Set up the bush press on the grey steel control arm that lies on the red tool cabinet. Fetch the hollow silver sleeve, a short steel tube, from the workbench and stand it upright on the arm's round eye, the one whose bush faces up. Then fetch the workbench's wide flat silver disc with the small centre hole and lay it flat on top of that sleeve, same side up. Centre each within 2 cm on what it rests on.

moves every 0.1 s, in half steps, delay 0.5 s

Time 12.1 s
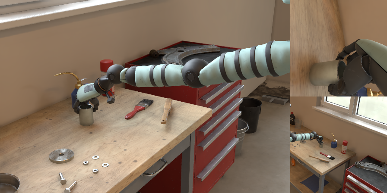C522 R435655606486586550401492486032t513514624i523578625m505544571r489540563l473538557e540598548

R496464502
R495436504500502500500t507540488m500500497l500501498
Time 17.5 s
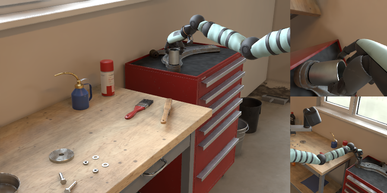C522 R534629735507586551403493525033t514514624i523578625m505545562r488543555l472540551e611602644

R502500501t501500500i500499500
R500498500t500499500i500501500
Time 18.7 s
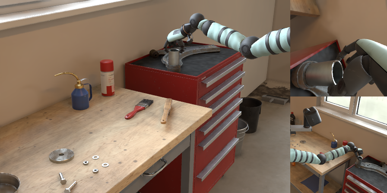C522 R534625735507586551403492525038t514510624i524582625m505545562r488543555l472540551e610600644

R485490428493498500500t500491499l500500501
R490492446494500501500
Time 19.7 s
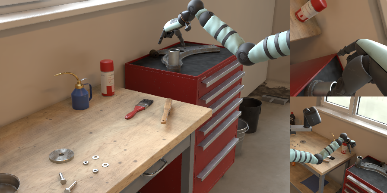C522 R528610711506589545404493525072t515487623i526605625m505544574r489540566l473538559e605606636

B497509505
B492517510
B485525515
R498500496 B480533520
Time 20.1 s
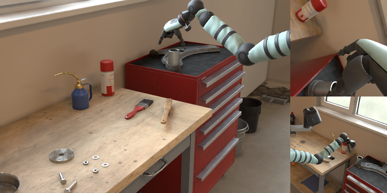C522 R528610711506589544403494525072t515487623i526605625m505544574r489540566l473538559e605606636

B476540524
B473546528
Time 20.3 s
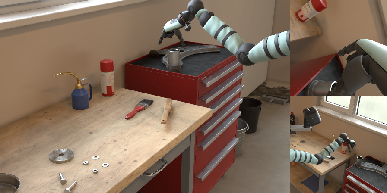C522 R528610711506589545403494525072t515487623i526605625m505544574r489540566l473538559e604606636

B471551530
B471555532
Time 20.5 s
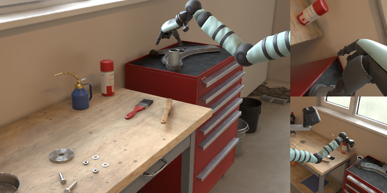C522 R524610706505589545403494524072t515487623i526605625m505544574r489540566l473538559e601606632

B472558533
B473560534
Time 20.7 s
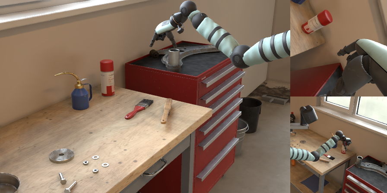C522 R515610695504589545402494521072t515487623i526605625m505544574r489540566l473538559e595605623

B474559533
B477558532
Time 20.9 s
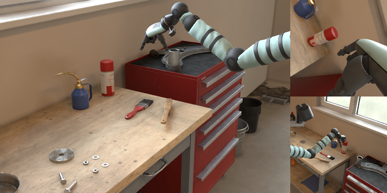C522 R503610679502589545402493517072t515487623i526605625m505544574r489540566l473538559e586605611

B480554530
B483549527
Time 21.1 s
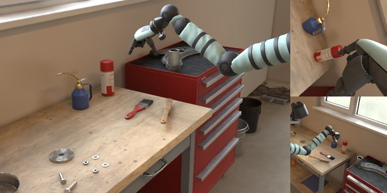C522 R493610665500589545401494513072t515487623i526605625m505544574r489540566l473538559e576605596

B485543523
B488536519
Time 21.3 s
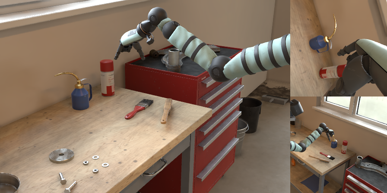C522 R476610639497589545400494507072t515487623i526605625m505544574r489540566l473538559e565605580

B491527514
B494517509
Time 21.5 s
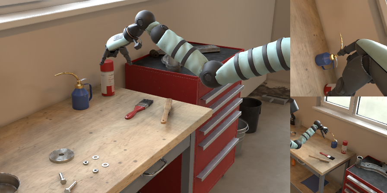C522 R463610619495589545400494502072t515487623i526605625m505544574r489540566l473538559e555605565

B497507504
hold
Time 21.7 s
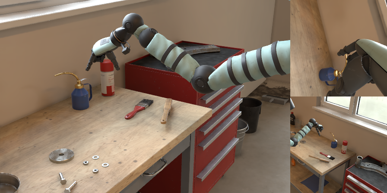C522 R454610606493589544400493498072t515487623i526605625m505544574r489540566l473538559e546605551

hold
hold
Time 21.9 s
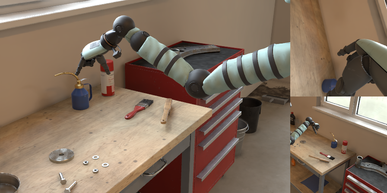C522 R445610589492589544400494494072t515487623i526605625m505544574r489540566l473538559e541605542

hold
hold
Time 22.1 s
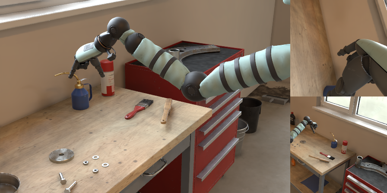C522 R441610583491589544400494493072t515487623i526605625m505544574r489540566l473538559e538605537

R493508486500496500500
R485518468500492500500
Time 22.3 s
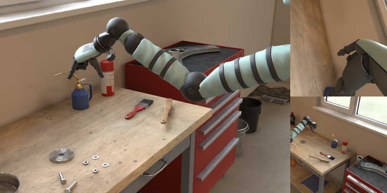C522 R441610582491589544400494493072t515487623i526605625m505544574r489540566l473538559e538605536

R478530450502488501500
R471540435503486499500
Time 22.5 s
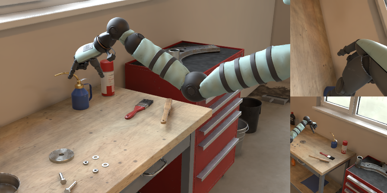C522 R441610583491589544400494493072t515487623i526605625m505544574r489540566l473538559e538605536

R469546424501484498500
R471548421500482500500
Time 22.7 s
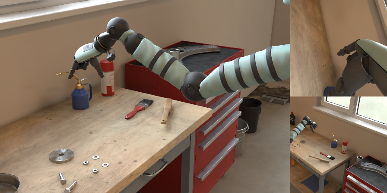C522 R441610582491589544401493492072t515487623i526605625m505544574r489540566l473538559e538605536

R474552423500480500500
R477556422500480500500
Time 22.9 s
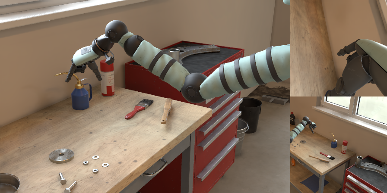C522 R439612578489589544401493489072t515487623i526605625m505544574r489540566l473538559e538606536

R478556425499480502500
R481562427499480502500
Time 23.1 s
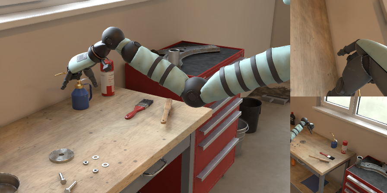C522 R436617570487589544402494483072t515487623i526605625m505544574r489540566l473538559e538608532

R484566434497482501500
R486572438498482499500
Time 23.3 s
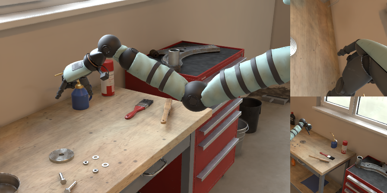C522 R433623561484589543403494476072t515487623i526605625m505544574r489540566l473538559e538611529

R490576453498482499500
R493574467497484501500
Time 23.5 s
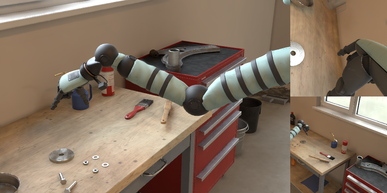C522 R430629553481589542405494468072t515487623i526605625m505544574r489540566l473538559e538613526

R496560485497490501500
R499540494499494502500
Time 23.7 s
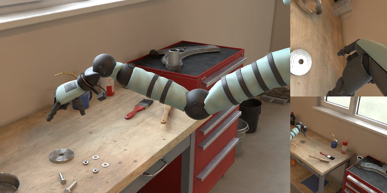C522 R428634547478589541407494463072t515487623i526605625m505544574r489540566l473538559e539615523

R500520500
hold
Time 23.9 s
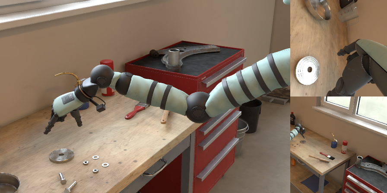C522 R426644538475589538411494455072t515487623i526605625m505544574r489540566l473538559e539617521

hold
hold
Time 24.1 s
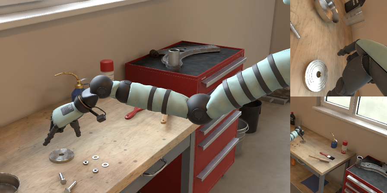C522 R425652535474590536413494451072t515487623i526605625m505544574r489540566l473538559e540618520

hold
hold
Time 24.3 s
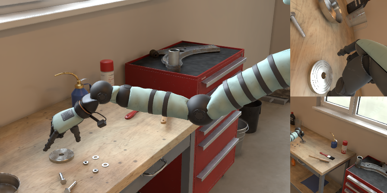C522 R425656535472589535414493449072t515487623i526605625m505544574r489540566l473538559e541619520

R495516504500498500500
R493532507500496500500
R493540510500494500500
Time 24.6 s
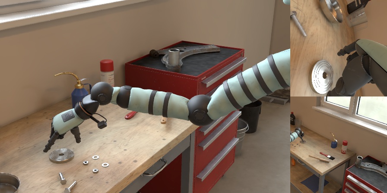C522 R425656535472589535414493449072t515487623i526605625m505544574r489540566l473538559e541619520

R494540508500494500500
R497534508500496500500
R499522504
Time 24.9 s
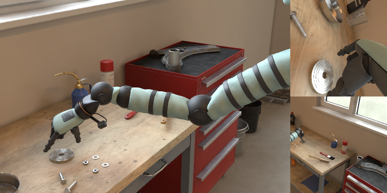C522 R425656535472589535414493449072t515487623i526605625m505544574r489540566l473538559e541619520

R499510502500498500500
hold
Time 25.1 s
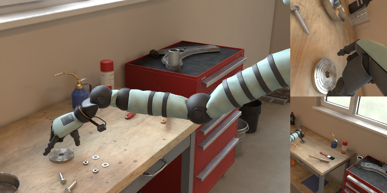C522 R424660536472589534415493447072t515487623i526605625m505544574r489540566l473538559e540618521

hold
hold
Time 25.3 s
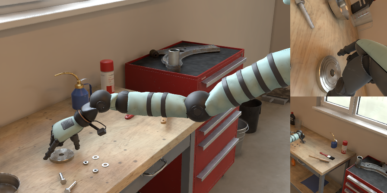C522 R424665537471590534416494446072t515487623i526605625m505544574r489540566l473538559e540617522

Rt500507502i500498501
R500502500t500510502i499495501
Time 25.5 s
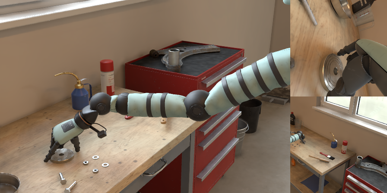C522 R424667537471590534417494445072t515487623i526605625m505544574r489540566l473538559e539616522

hold
Rt501507501i499495500
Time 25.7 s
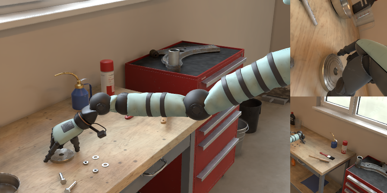C522 R423667537471590534417494445072t515487623i526605625m505544574r489540566l473538559e539615523

Rt502506501i500495500
Rt502506500i500495500
Ri500495500
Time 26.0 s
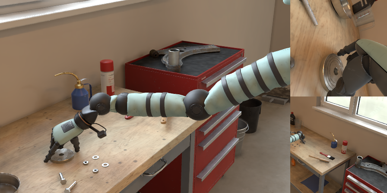C522 R423667537471590534417494445069t514489623i526604625m505544574r489540566l473538559e539616523

Rt502506500i500499500
Rt501508501
Rt501508501i500501500
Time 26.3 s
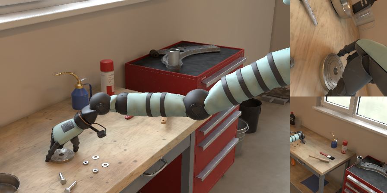C522 R423667537471590534417494445062t513494624i525598626m505544574r489540566l473538559e539615523

Rt501508501
hold
Rt502516501i499485501m500500499r500501499l500500499
Rt503531498i497469499m500500497r500500497l500500497
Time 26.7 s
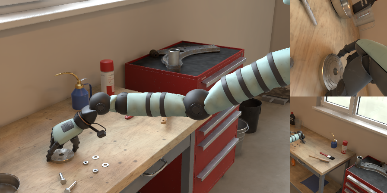C522 R423667537471590534417494445056t513498624i525596625m505544574r489540566l473538559e539615523

Rt504544494i496457495
Rm500500497r500500497
Rt506544493i497457494m500500497r500500497l500500498
Rm500500497l500500498
R501502498500500500500t507543493m500500497r500500497l500500498
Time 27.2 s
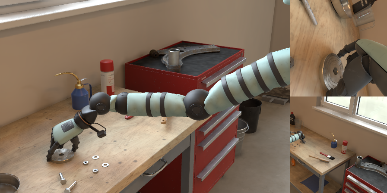C522 R423667537471590534417494445053t513501624i525594626m505544573r489540565l473538559e539615522

Rm500500497l500501498
Rm500500497r500501497l500501498
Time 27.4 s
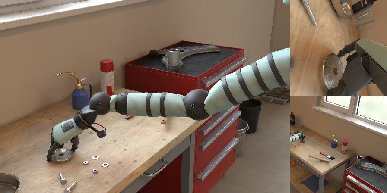C522 R423667537471590534417494445051t512503624i525594626m505544571r489540563l473538556e539615523

R500500500
R498490499500502500500t508542493m500500497r500501498l500501498
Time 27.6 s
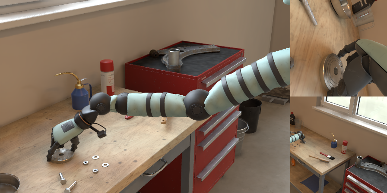C522 R423667537471589533417493445050t511503624i525594626m505544569r489540561l473538556e539616523

R497472501
R496442502500506500500
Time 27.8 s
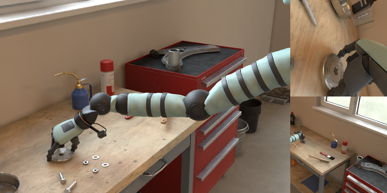C522 R423667537470589533417493445050t511503624i525594626m505544568r489540560l473538554e539616523

R493418510500510500500m500501499r500501499l500501499
R498406518500512500500
R503404531500514500500
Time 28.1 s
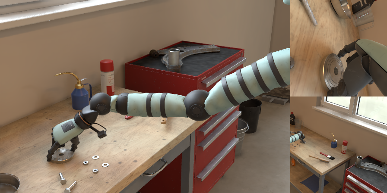C522 R423667537470589533417493445050t511504624i525594626m505544565r488541558l473539553e539616523

R505408547500516500500
R505414554500516500500
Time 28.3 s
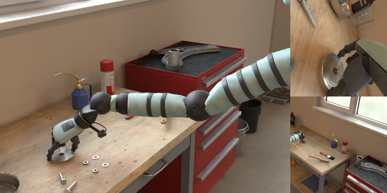C522 R424665537471590534416493446051t513503624i525594626m505544564r488541557l472539552e539616522

R508418560500516500500
R513422564501516498500
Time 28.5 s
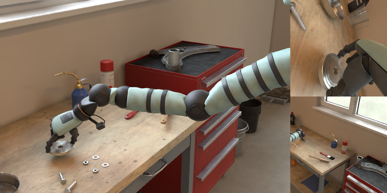C522 R423656538472590535414493449051t513503624i525594626m505544563r488541557l472540551e539615522

R514430569501518498500
R515436575500518500500
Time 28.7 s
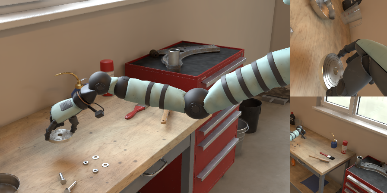C522 R424649540474590536412493452051t513503624i525594626m505545563r488542556l472540551e538614523

R520446583500516500500
R521456588500514500500
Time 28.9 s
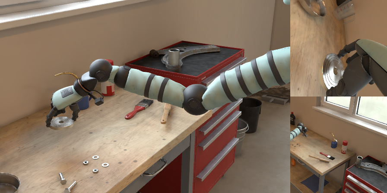C522 R425637547476590538409493459051t513503624i525594626m505545563r488542556l472540551e537611526

R522464589500514500500
R524470590500514500500
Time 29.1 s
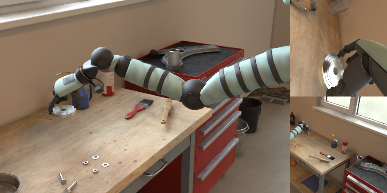C522 R426628555479590539407494465051t513503624i525594626m505545563r488542556l472540551e536608529

R523476588500512500500
R522482582502510501500
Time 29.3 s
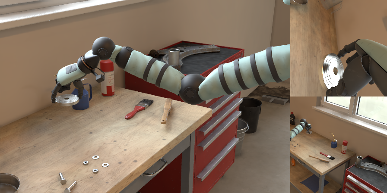C522 R428622563482590540404494471051t513503624i525594626m505545563r488542556l472540551e535605532

R520488561502508501500
R514492540500506500500
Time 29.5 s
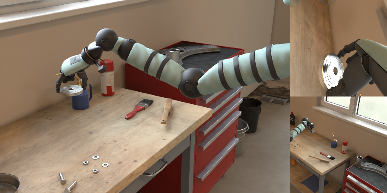C522 R431617573484590541403494477051t513503624i525594626m505545563r488542556l472540551e536601537

R507494519
R501496506
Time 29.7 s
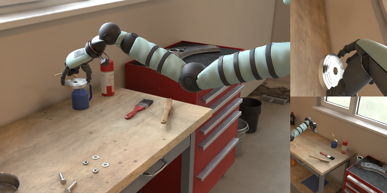C522 R433614583486590542402494482051t513503624i525594626m505545563r488542556l472540551e537598541

hold
hold
